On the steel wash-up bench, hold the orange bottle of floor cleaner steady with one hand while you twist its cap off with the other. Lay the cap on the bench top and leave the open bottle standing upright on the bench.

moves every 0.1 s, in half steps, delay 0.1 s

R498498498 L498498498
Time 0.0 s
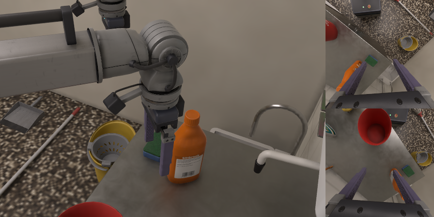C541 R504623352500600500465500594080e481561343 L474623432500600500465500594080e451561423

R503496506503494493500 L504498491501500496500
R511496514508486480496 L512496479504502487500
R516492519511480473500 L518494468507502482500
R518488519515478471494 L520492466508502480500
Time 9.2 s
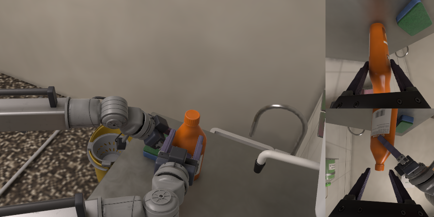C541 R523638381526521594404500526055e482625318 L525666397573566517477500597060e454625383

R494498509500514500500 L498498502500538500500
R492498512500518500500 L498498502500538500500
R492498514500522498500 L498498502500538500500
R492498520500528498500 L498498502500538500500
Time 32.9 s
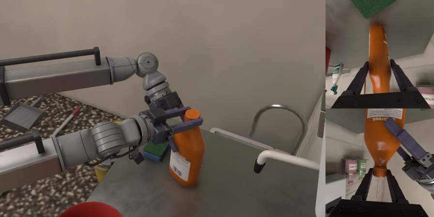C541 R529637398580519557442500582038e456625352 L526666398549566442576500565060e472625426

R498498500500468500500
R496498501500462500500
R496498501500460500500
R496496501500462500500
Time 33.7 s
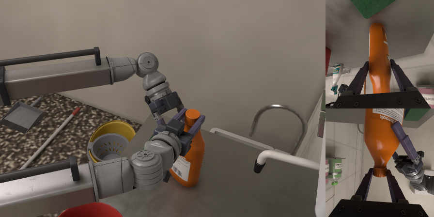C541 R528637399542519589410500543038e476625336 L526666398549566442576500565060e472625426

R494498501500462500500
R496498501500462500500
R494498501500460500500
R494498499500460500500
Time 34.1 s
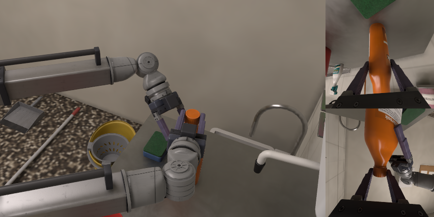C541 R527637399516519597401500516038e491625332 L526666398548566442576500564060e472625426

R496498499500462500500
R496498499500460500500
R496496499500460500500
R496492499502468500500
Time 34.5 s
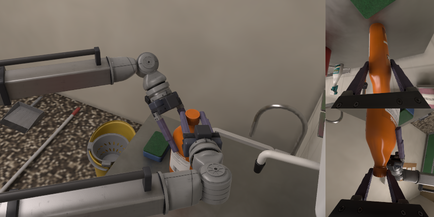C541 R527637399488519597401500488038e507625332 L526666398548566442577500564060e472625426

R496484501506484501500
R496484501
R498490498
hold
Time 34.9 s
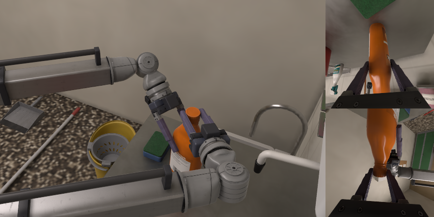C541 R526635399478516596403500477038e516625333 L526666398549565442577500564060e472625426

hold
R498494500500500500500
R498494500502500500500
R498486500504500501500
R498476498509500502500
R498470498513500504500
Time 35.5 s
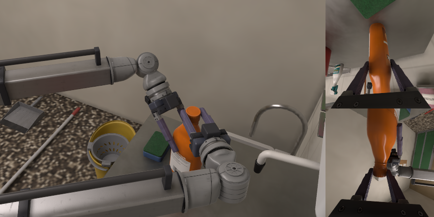C541 R526634399478515596403500477038e516625333 L526666398549565442577500564060e472625426

R498468500513500504500 L498496498500500500520
R496472501511500502500
R497480494508502500500
R495488473504506499500
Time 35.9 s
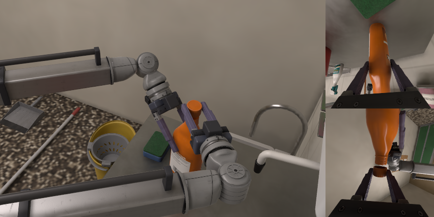C541 R527629399477506597403500477038e516625332 L526666398549565442577500564060e472625426

R492494449502512500500
R479498445500522500500
R467500457498530500500
R456502474498536500500
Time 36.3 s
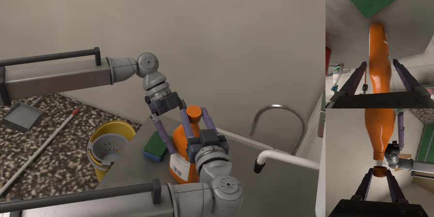C541 R525628391486505599401500486038e509625324 L526666398548565442577500564080e472625426

R454502484498538500500 L493496507
R451504491496538501500 L472492534498500498500
R450508495496540501500 L445486564495500495500
R449510502494540501500 L431470576490500490500
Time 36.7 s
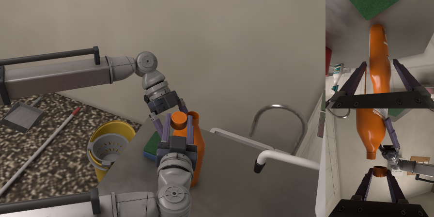C541 R516629387512506599401499512038e484625320 L524666401549565442577501564080e470625428

R448512504492540502500 L436456571483500485500
R450514506492540502500 L448440559476500480500
R452518507491542504500 L460428544471500477500
R453522511491542506500 L471420530471500475500
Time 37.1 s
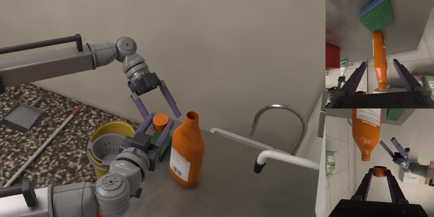C541 R506632388539511591408500539038e458625323 L512658415555553435576500565080e455625444

R456526513489540506500 L481424520473500475500
R460530514487538509500 L492448510482500483500
R464534515488538511500
R470534516488532512500 L500492498
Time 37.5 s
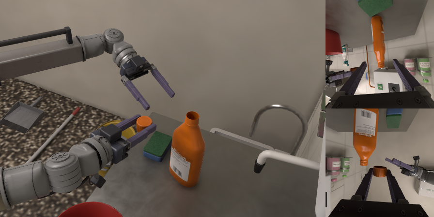C541 R498636390560519578421500561038e435625333 L507645420561533428576500565080e447625452

R478532514488526512500 L500496498498500500500
R485534515488524512500
R492544520487524517500
R499554525484524523500
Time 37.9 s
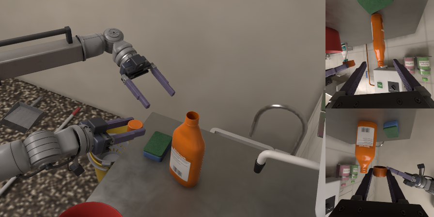C541 R492644394574531560437500578038e425625344 L507644420561531427576500565080e447625453

R515564526481520528500
R525568524479514530500
R521548516486508521500
hold
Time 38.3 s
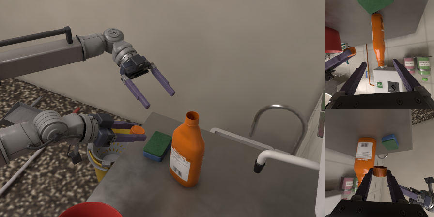C541 R495656399574551545448500586038e428625357 L507644420561531427576500565080e447625453

R498502498498500502500
hold
hold
R500500498 L498500498
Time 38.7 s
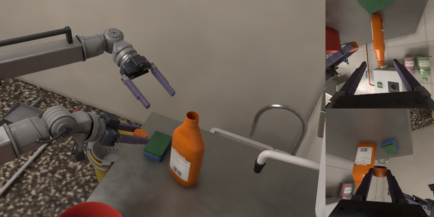C541 R496659400572555542449500586038e430625359 L507644420561531427576500565080e447625453

R500508498e502512500 L498510498e500512500
R500524498e500528500 L498524498e500528500
R500540500e500542500 L500540500e500542502
R500550500e502546502 L500550500e502546500
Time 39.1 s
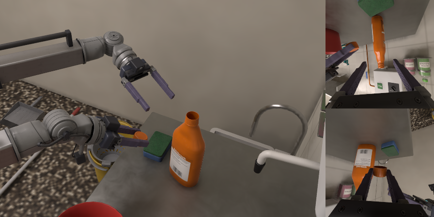C541 R496663400572555542449500586038e431627359 L507648420561531427576500565080e447627452

R498558498e505548503 L498560498e502548498
R498556498e504546501 L498558498e502546498
R500550498e502546500 L498550498e502546500
R500548498e502546500 L500548498e502546500
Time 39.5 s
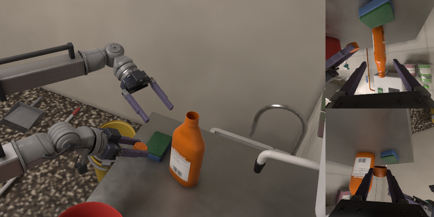C541 R496673400571557542449500586038e431637360 L507658420561532428576500565080e447637452

R498548498e500546500 L500546498e502546500
R498550500e500546500 L500548498e502546500
R500550500e502546502 L498550500e500546500
R500548498e500546500 L498550500e500546502
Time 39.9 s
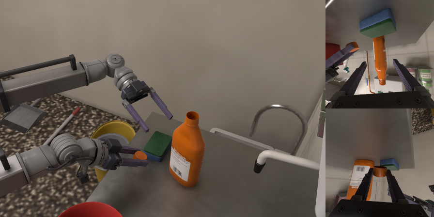C541 R496684400571557542449500586038e431647360 L507669420561532428576500565080e447647452

R498540498e497546496 L498540498e500546502
R498526498e495536497 L500526498e500536502
hold
hold
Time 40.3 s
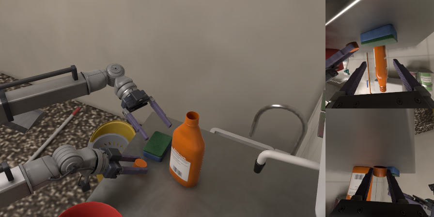C541 R496692400572555542449500586038e431656359 L507676420561531427576500565080e447656452

hold
hold
R500500500500500500509
R500504498498500502500 L498498498
R498508498497500505500
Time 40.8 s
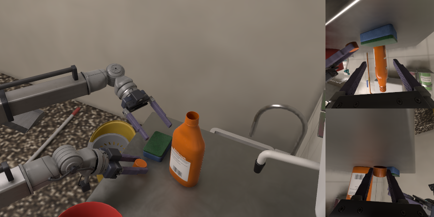C541 R496691400572555542449500586038e431656359 L507676420561531427576500565080e447656453

R498510498497500507500
R498508498
R493510495497500507500
R488510492497500507500
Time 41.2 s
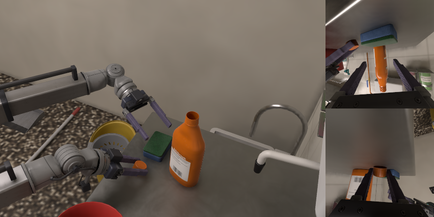C541 R496693400570559541449500586039e432656360 L507676420561531427576500565080e447656452

R489510494497500505500
hold
hold
hold
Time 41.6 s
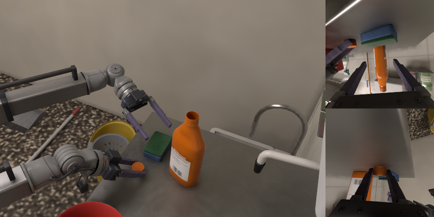C541 R494695399568561540449500586039e431656360 L507676420561531427576500565080e447656453

R500500498500500500513
hold
hold
hold
hold
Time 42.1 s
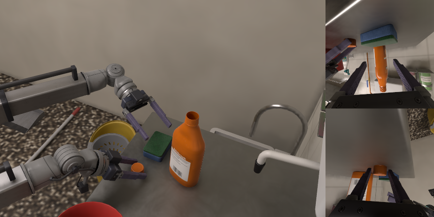C541 R494695399568561540449500586052e431657360 L507676420561531427576500565080e447657452

R498498498500500500500
R493482495505500493500
R484454489512500479500
R468430480518500468512
R452420473520500466500
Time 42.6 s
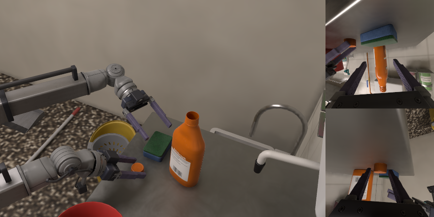C541 R493692399572556542449500586052e428656357 L507676420561531427576500565080e447656452

R438420465520500466528
R427424457518500468500
R436442464514500477500
R466468482508500488500
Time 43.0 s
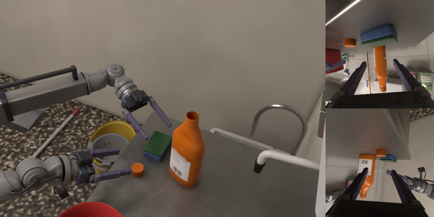C541 R481677392582532548449500586074e410656347 L507676420561531427576500565080e447656453

hold
hold
hold
hold
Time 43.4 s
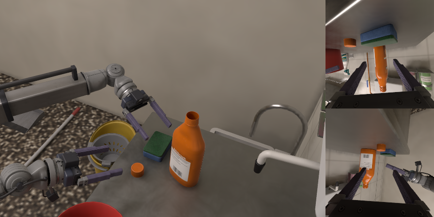C541 R477673389583526549449500586080e405656344 L507676420561531427576500565080e447656453

hold
R500498498
hold
R500498498
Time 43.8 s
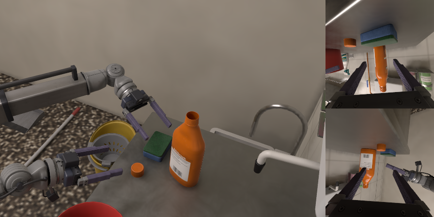C541 R477673389583526549449500586080e405656344 L507676420561531427576500565080e447656452

hold
R500498498
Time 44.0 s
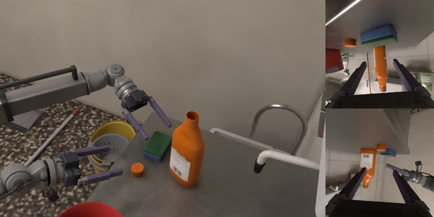C541 R477673389583526549449500586080e405656344 L507676420561531427576500565080e447656452

hold
hold
hold
hold
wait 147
done
